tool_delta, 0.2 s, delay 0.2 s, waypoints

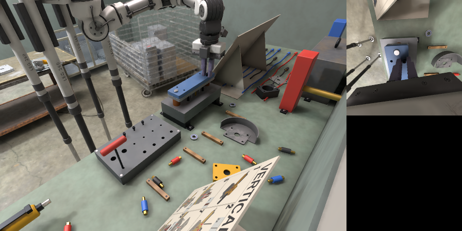R 116 350 702, 0 100 0, 84 0 -54, 14. Base. Camera 1343, -3 62 78, 100 5 0

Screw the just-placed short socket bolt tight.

R500500499500500522486 B501500500
